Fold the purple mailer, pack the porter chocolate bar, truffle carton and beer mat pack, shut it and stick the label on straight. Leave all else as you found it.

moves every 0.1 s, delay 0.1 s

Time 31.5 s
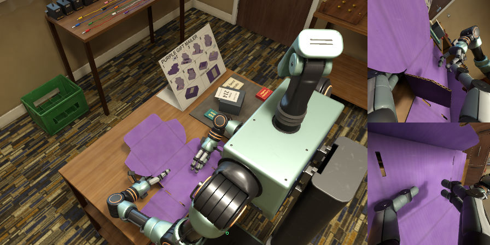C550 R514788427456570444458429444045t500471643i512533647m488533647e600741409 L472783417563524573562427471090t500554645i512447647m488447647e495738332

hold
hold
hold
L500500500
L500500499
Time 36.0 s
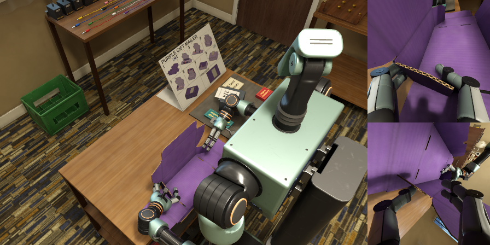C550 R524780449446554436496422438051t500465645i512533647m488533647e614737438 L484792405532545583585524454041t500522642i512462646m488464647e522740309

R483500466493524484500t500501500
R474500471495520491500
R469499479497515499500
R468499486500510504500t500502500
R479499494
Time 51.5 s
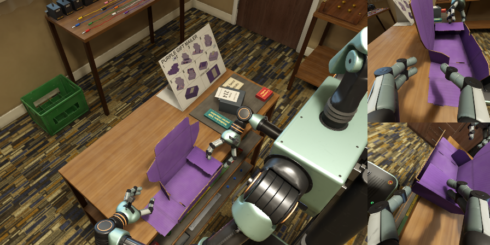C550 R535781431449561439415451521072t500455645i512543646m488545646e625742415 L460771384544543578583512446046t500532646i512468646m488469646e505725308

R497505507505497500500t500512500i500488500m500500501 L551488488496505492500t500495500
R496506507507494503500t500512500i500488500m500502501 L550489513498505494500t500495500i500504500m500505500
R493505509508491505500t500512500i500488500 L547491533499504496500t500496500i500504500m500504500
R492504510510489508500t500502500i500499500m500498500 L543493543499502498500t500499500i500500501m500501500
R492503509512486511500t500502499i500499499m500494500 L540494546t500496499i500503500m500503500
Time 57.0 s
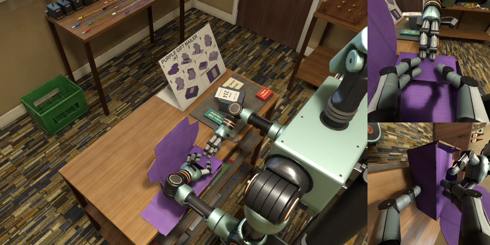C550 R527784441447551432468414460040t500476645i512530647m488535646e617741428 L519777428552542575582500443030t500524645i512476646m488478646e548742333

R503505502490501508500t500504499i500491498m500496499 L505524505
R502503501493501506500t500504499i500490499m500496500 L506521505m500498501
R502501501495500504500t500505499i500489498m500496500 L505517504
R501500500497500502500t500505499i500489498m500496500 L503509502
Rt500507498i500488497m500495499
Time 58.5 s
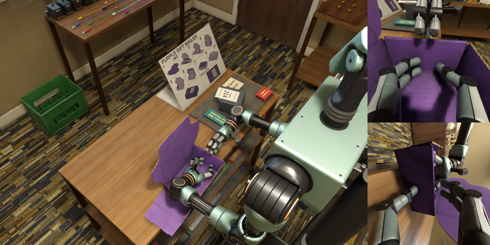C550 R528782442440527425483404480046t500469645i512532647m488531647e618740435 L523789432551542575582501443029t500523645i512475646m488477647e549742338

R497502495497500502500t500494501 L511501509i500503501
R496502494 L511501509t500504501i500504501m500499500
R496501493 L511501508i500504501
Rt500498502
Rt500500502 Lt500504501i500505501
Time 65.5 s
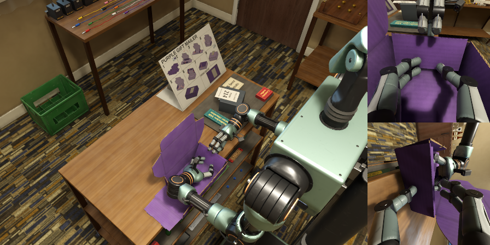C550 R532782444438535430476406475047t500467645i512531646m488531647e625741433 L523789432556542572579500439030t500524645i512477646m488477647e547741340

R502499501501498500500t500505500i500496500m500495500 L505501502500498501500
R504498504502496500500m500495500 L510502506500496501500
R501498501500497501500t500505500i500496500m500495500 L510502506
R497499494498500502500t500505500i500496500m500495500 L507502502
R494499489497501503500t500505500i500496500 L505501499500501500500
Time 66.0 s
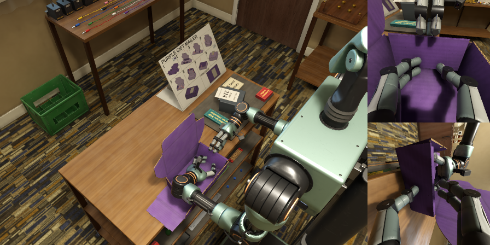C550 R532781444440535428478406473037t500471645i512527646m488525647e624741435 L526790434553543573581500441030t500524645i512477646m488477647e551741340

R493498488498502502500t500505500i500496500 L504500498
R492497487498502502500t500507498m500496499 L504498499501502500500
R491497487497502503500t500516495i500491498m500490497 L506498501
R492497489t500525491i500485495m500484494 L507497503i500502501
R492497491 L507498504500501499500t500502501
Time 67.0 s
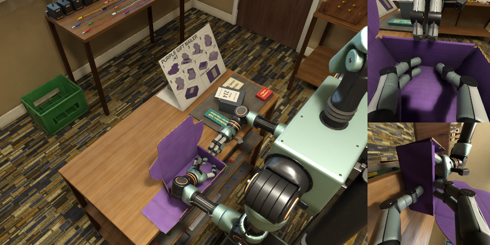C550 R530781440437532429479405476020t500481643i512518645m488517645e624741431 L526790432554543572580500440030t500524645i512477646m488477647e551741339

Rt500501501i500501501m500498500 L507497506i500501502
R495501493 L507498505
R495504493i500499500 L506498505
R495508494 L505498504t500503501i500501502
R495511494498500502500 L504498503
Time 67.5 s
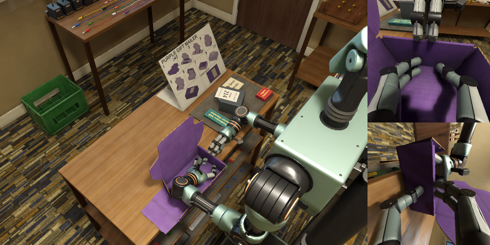C550 R530782440437531429480405477021t500482642i512520646m488519646e624741431 L526791432554543573580500440030t500524646i512477646m488477647e551741339

R495514494497501502500 L503499502
R495515494497501502500 L501499502t500502500
R495514494498500501500 L499499501t500501500
Lt500499499
Lt500498499
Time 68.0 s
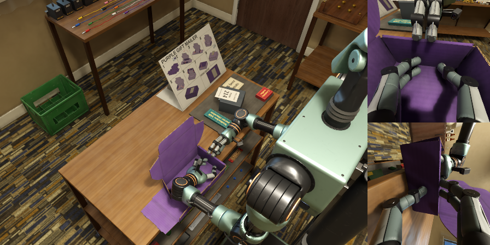C550 R530785441436525427484403480024t500487641i512529647m488529648e622741433 L526791431554543573580500440033t500526646i512477648m488477647e550741338

hold
L501498502i500501500
L500498502
R497505495502501497500t500491504i500491499m500490498 L496496499i500502499
R498500496504501495500t500485504i500497499m500497498 L490494495
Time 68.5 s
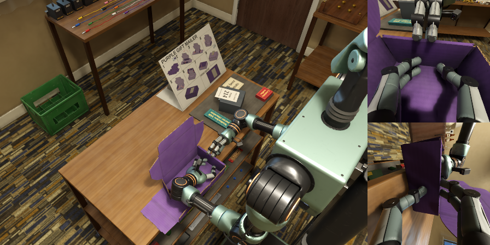C550 R530785441436525427484403480025t500487641i512529647m488529648e621741433 L526791431554543572580500440031t500525645i512477647m488477647e550742338

R501495499505500494500t500482504i500502499m500502499 L488491492i500501499
R505491503505500494500t500485502i500504499m500504499 L490489491i500499500
R507485505505500496500m500505499 L491474488
R509479506504500496500t500496500m500503500 L489455485
R511475509503505489500t500499500i500501500m500501500 L484447478i500499500
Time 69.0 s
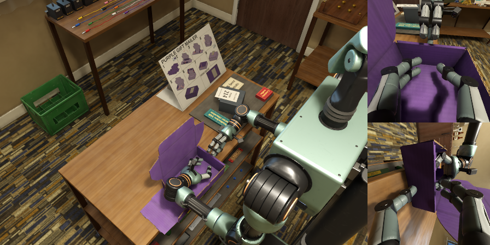C550 R531780442438536430476407473049t500466646i512533647m488533647e625741431 L520782427554542572580500440030t500525645i512478647m488477647e547742335

R512474511502511479500 L479452473
R512478511498520471500 L483468479
R510487508492527467500 L492486490
R510493508488532465500
R510494509486533465500
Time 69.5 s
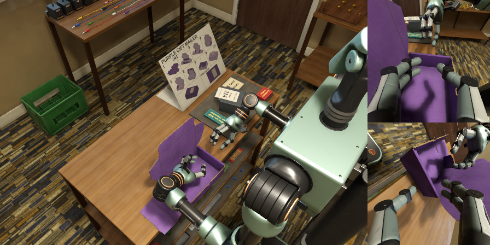C550 R537771448441561447432427492050t500466646i512533647m488533647e633741429 L513765418555543572580500440031t500525645i512477647m488477647e541741324

R509495508486533465500
R508495508486534464500
R508495508486534464500
R508495508487532466500
R506496506491523476500
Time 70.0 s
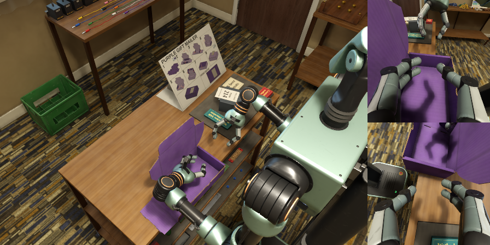C550 R542769453459582459417484553050t500466646i512533647m488533647e627742427 L513766419555542572580500440031t500525645i512477647m488477647e541741324

R503498503496510489500
hold
R501499499
hold
B500506500
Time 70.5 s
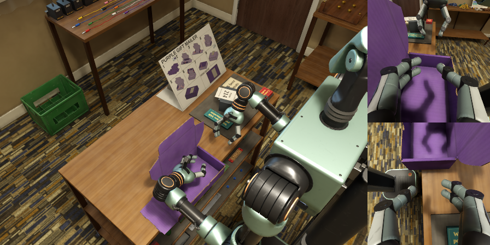C550 R543769454466585460424500565050t500466646i512533647m488533647e621741428 L513766419555542572580500440031t500525645i512477647m488477647e541741324

B499518499
B498534497
B498547496
B498557496
B498561496
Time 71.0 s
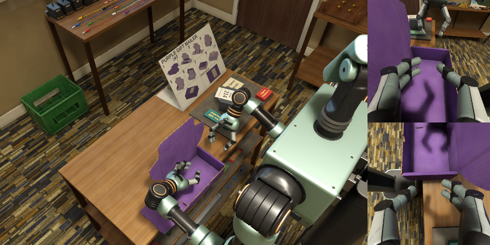C550 R535769443465585460424500565050t500466646i512533647m488533647e614741418 L505766408555543572579500439031t500525645i512477647m488477647e533741315

B497561496
B497554496
B498545497
B499531498
R503500502 B499516499
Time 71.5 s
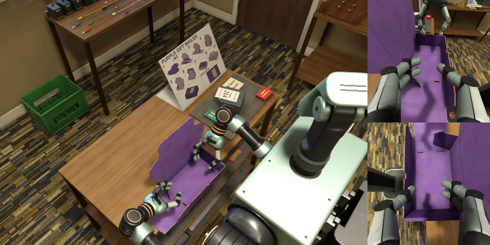C550 R518769421465585461425500566050t500466646i512533647m488533647e597741396 L487766386556542571578500438031t500525645i512477647m488477647e515741293

hold
hold
hold
hold
hold
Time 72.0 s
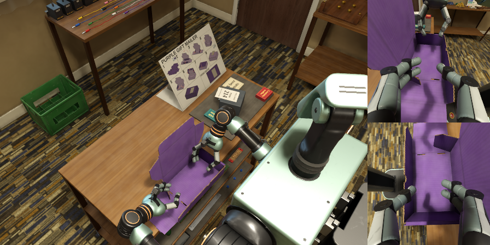C550 R518769421465585460425500566050t500466646i512533647m488533647e595741393 L487765386556543571578500438031t500525645i512477647m488477647e512741291

hold
hold
hold
R499521501t500502500i500498500m500498500 L487502498511510517500t500502500i500498500m500498500
R495542501t500505500i500490500m500490500 L473505496522519533500t500510500i500490500m500490500
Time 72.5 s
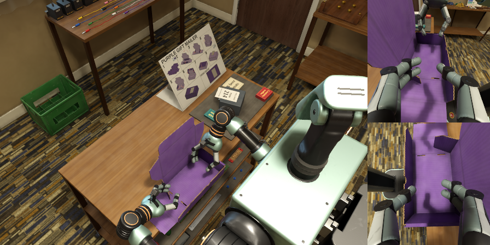C550 R517769420465585461425500566050t500466646i512533647m488533647e595741393 L486766385556542571578502437031t500525645i512477647m488476647e512741290

R494551499t500505500i500495500m500495500 L465507496528524541500t500509500m500491500
R495543500t500505500i500495500m500495500 L470508498528524540500
R499535500t500505500i500496500m500496500 L479509503529526539500
R501527500t500501500i500499500m500499500 L489511508529527537500
R502516500t500507498i500494499m500494499 L497512513529527536500
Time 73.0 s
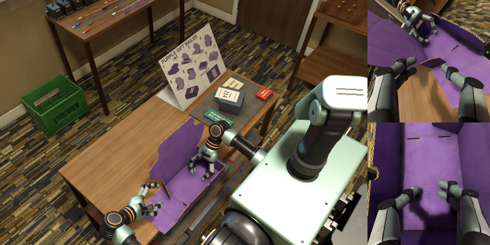C550 R514791420465585460425499566034t500473646i512525647m488524646e594742391 L471770385556546569519574435049t500534645i512468647m488467647e500739293

Rt500515495i500489497m500491499 L502514516528527534500
Rt500520493i500485495m500487498 L506515519525525531500
R506511498t500514496i500489497m500488499 L510515521521522526500
Rt500490504i500508503m500504504 L521510518511509513500
L532503515501494497500
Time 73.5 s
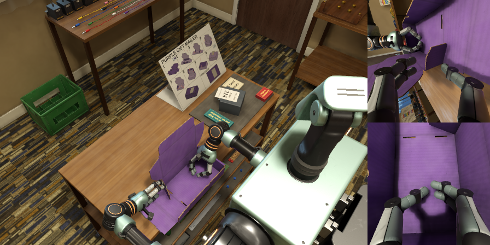C550 R512792421463585462425496566006t500491640i512511643m488518643e594741390 L473778394561546565456587479049t500534645i512467647m488467647e498738305

Ri500510503m500508506 L536500516497486487500
Rm500508506 L530498523500485484500
Rm500507506 L520499530504487486500
Rm500506505 L511501533505491490500
Rm500507505 L505501525504495495500
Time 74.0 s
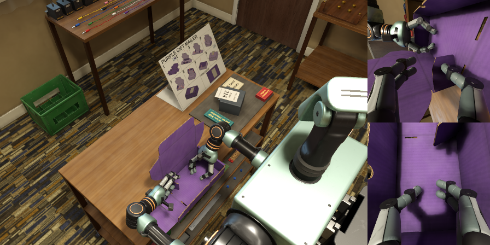C550 R514791421463585462425496566028t500477645i512523647m488521645e594742390 L488778405554533577480594474050t500534645i512467647m488467647e512741307

L502500510502498498500
Rm500509505 L505499488495496496500
Rm500510505 L509497469488492492500
Rm500511506 L505498458483488487500
Rm500512506 L496499455481485483500
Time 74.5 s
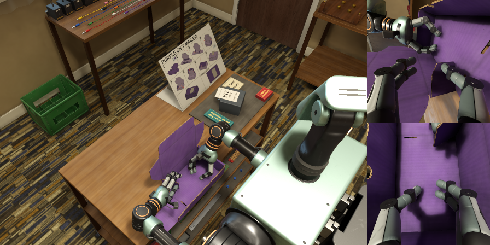C550 R513791421463585462425496566028t500477645i512523647m488520645e594742390 L491778402549535580493593464050t500534645i512467647m488467647e518741305

L484501453479482479500
Rm500512505 L475503453478480476500
L479504454479479476500
L489505456481479477500
Rm500513505 L509506465485481481500
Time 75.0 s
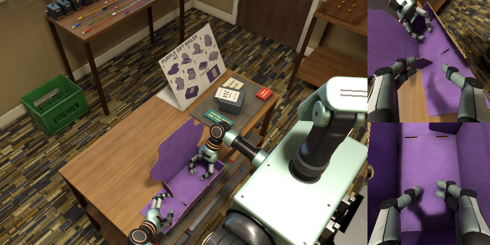C550 R514791421463585463425496566028t500477645i512523647m488521646e594742390 L482779377538548579542567439050t500534645i512467647m488467647e517740280

L526507475489483485500
Rm500514504 L532506495493489491500
L524503516497495496500
Rm500514504 L505500529501500499500
L488499532502503499500
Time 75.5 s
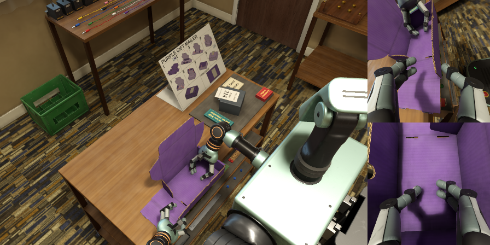C550 R514791420462585463425496566029t500477645i512523647m488523646e595742390 L493782372531553579565549442050t500534645i512467647m488467647e530737271

L482499533505508500500
L488498534507512502500
L499497536510515503500
L509498535511517504500
Rm500514505 L519498531511519504500
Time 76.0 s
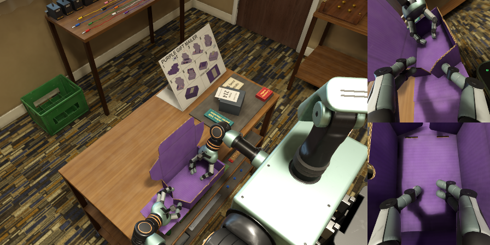C550 R514791420463585463425496566029t500477645i512523647m488522646e595742390 L489780388545544578552558438051t500535645i512467647m488467647e522742289

R503513499497500497500 L525498525510519503500t500498500
L529499517509519503500
Rm500515505 L529500510508519503500
R504513498 L520500505505513502500
Rm500516505
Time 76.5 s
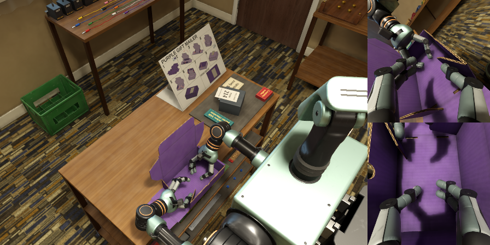C550 R514791421462585462425496566029t500477645i512523647m488522646e595742390 L503780397567534566527571435049t500533645i512467647m488467647e520741306

L489498497496492499500
L472494490491481499500t500501500
Rm500517505 L463493477497479503500
L465494467508485510500
L472497458516491516500
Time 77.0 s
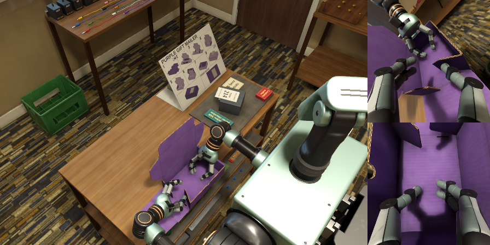C550 R514791420462585462425496566029t500477645i512523647m488522646e595742390 L493777391551539577537570439049t500534645i512467647m488467647e521742298

L479500452518495520500
L484503447518497523500
Rm500517506 L486504447517498524500
L491503464511499516500
L496502486505499507500
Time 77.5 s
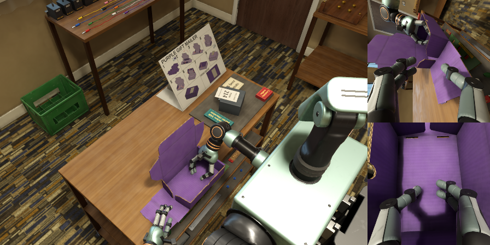C550 R514791420462585462425496566029t500477645i512523647m488523646e595742390 L483778366533529590510594467050t500534645i512467647m488467647e518736265

hold
hold
hold
Rm500517504
hold
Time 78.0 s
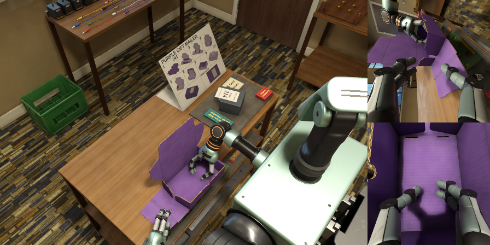C550 R514791420462585462425496566029t500477645i512523647m488523647e595742390 L482778364532527591507595469050t500534645i512467647m488467647e518734261

Rm500518504 L498501504
hold
hold
hold
L492511480502501504500t500496500i500505500m500504500
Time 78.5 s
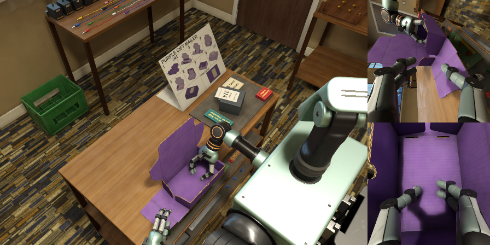C550 R514791420462585462425496566029t500477645i512523647m488523647e595742390 L482778365532527591507595469050t500534645i512467647m488467647e518734262

L485522460504501509500t500492500i500507500m500507500
L482529453505501510500t500496499i500503499m500503499
L484531461505500509500t500498500i500503500m500503500
L488537479503500506500t500496500i500505500m500505500
L494542497m500504500
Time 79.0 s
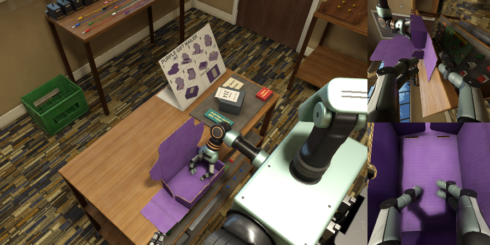C550 R514791420462585463425496566030t500477645i512523647m488524647e595742390 L475790346529525592493597476039t500528645i512473647m488472646e512730255

L500540511500500500500t500496500i500504500m500505500
L505533517i500503499
L510518525t500493499i500506499m500506499
Rm500517505 L515504530t500499500i500502500m500501500
L513486525i500499500
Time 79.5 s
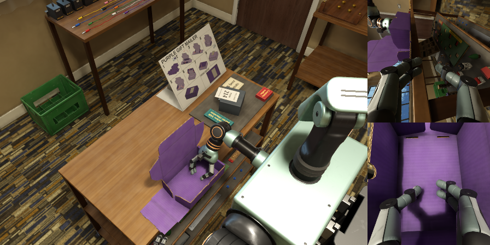C550 R514791420462585462425496566029t500477645i512523647m488523646e595742390 L477805353529524593493597478024t500521645i512480646m488479646e510737270

L508472516i500498501
Rm500512504 L505464513500501500500m500496501
Rm500511504 L506462516499502501500
Rm500509504 L506465523498505501500m500497501
Rm500508504 L507469530498508500500m500497501
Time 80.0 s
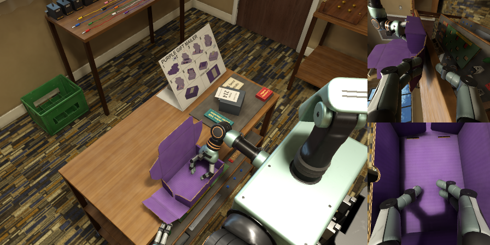C550 R514791421462585463425495566032t500476645i512523647m488529647e595742390 L482790360531525592492597477027t500523645i512478647m488479646e517736265

Rm500506503 L506475537498509500500
Rm500504503 L504479540497510501500i500499500m500500501
Rm500503503 L503483542497512501500i500498500m500501500
Rm500502503 L503488540496513502500
Rm500502503 L503493537493514504500
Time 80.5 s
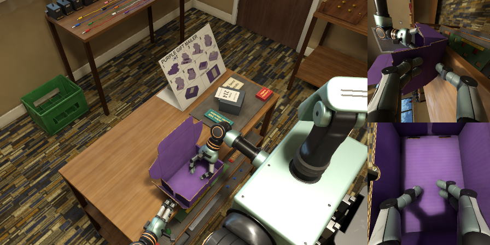C550 R514791421462585463425495566032t500476645i512523647m488528647e595742390 L486779378546528584486596475027t500523645i512480646m488477647e516740277

Rm500501503 L503496533490514506500i500497500
Rm500501503 L504499529486512510500i500497501
Rm500500502 L506503524483510513500i500497501
Rm500500502 L507507518480506515500
Rm500499502 L507511514480501516500
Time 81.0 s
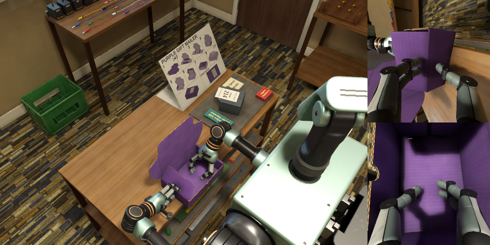C550 R514791421462585463425495566031t500476645i512523647m488527647e595742390 L488779392556553564464585461028t500523645i512478646m488478646e514742300

Rm500498502 L504510507486499511500
Rm500497502 L500509500i500501500
Rm500496502 Lm500502500
L498505498499500501500i500503500
Rm500495502 Lm500504499
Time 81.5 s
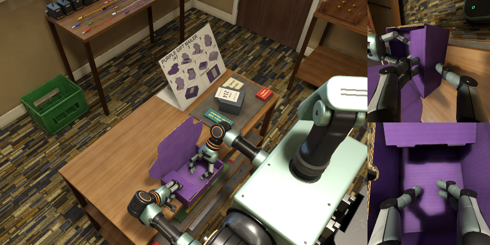C550 R514791421462585463425495566031t500476645i512523647m488527647e595742390 L489782394548569554454572448031t500523645i512475647m488475647e519741309

Rm500495502 Li500504499m500505499
Rm500494502 L500503500500500500500i500505499
R505511496 Li500505499m500505499
R504497498m500493501 L500503499i500505499m500505499
R502480500495500497500 Li500505499m500505499
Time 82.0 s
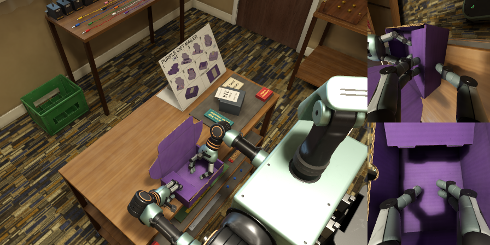C550 R514791421462585463425495566031t500476645i512523647m488527648e595742390 L489782394548569554454572448030t500523645i512476647m488476647e520741309

R497464501492500502500m500492499 Li500506499m500506499
R495455499488500509500m500500499
R493456492482501515500m500503499 Li500506499m500506499
R490461485477502519500m500503499 Lm500506499
R485474479479503518500m500502499 Li500506498m500506499
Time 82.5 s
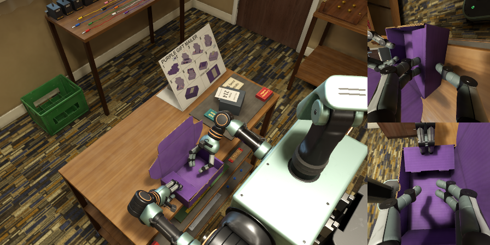C550 R511773419452570447426499567029t500476645i512523647m488521647e598741397 L489782394548569554454572448029t500523645i512477647m488477647e520741309

R480488474484503514500
R475499469488502511500 Li500506499
R475504469490502509500
R484504480495502506500
R494502492 Lm500506499
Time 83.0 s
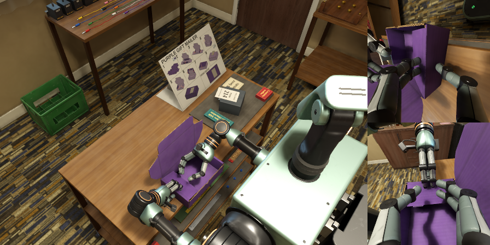C550 R500768406437543436429501570029t500476645i512523647m488523647e597742391 L489782394548569554454572448028t500523645i512477647m488478647e520741309

hold
hold
Li500506499
hold
R500506499 L498503498503500497500
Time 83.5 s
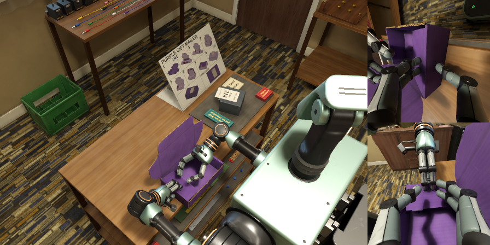C550 R499769405436542436429499571029t500476645i512523647m488523647e596742389 L489782394548569554454572448028t500523645i512478647m488478647e520741309

R499518499 L496502499510499491500
R498526497 L494502499515499487500
R497526496 L495501497516499486500
R496524495500500500500 L496501496515499487500m500503499
R496524494 L498500496513499489500
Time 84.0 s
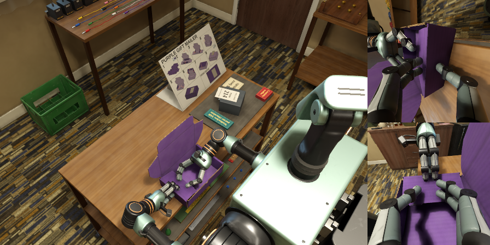C550 R498778404435542436429499571029t500476645i512523647m488522646e595742389 L487781394558548566469588464025t500524645i512481646m488481646e513741304

R496524493m500502501 L499499497509499493500i500501499
R495524492 L499500498506500495500m500500499
R495518491m500502501 L500500499504500497500i500498500m500498500
R496511491m500501500 L501500500503500498500i500496501m500496501
R496505490t500499501 L502500500502500498500
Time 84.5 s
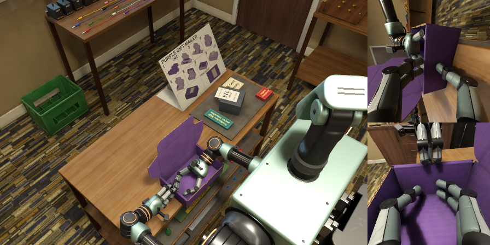C550 R496789401436542436429500571029t500477645i512523646m488523647e591741389 L486781394562533571478594475025t500523645i512481646m488481646e508741302

R496503487t500498501 L503499501502500498500t500500501
R494503485m500499500 L504499503502500498500t500499501
R492503485 Li500499500
R491502485t500496502 L506499506
R491502484t500495502
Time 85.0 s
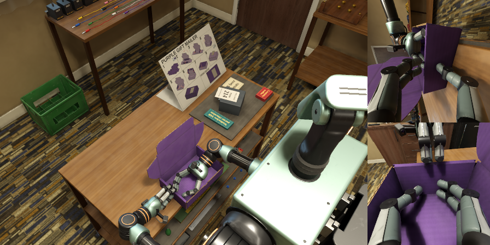C550 R495789399435542436430499571028t500479644i512525645m488523647e590741387 L486781392563532571479595476028t500524645i512478646m488478646e507741301

R491501485t500494502i500497502 L508499508
Lt500498502
R492502486t500493503
Rt500493503
Rt500492503i500496503m500501500
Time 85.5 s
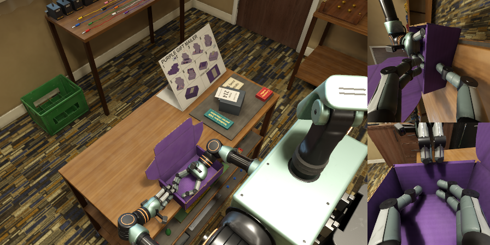C550 R495789398435542437430499571028t500478644i512524646m488522647e590741386 L485781392563533571478594475028t500524645i512478646m488478646e507741301

hold
R495501490t500491504
R499500496 L508499509504499497500
R503498502 L508499508
R505497506t500492502 L506498506502499499500t500498501
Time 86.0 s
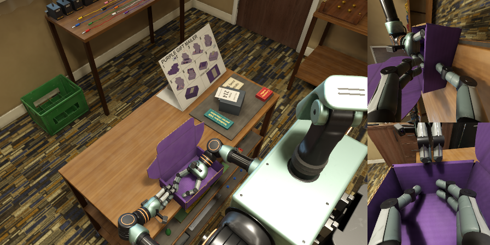C550 R495789400435542437430499571030t500475647i512522647m488523647e591741387 L485781392563532571479595476028t500523646i512478646m488478646e507741301

R506497508 L505499505501499500500
R506499508t500498500 L503499502500500501500
R504501504t500500499 L502500500
R501503500t500502499i500502499 L501499499500500500500t500499499
R498503496t500503498i500502498
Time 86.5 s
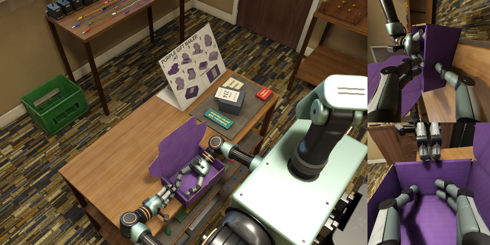C550 R498789403436542436429500571035t500470647i512521648m488523647e592741390 L487781394562533571478595476027t500522647i512478646m488478646e508741302

R496502494t500504498i500503498 Lt500500499
R495501493t500504499 L501500500
R495501491t500504499i500502500 L502500500501500499500t500501499
R495500489i500499500m500498499 L502500501
R494500487t500506499i500496500m500495499 L503500502502500498500
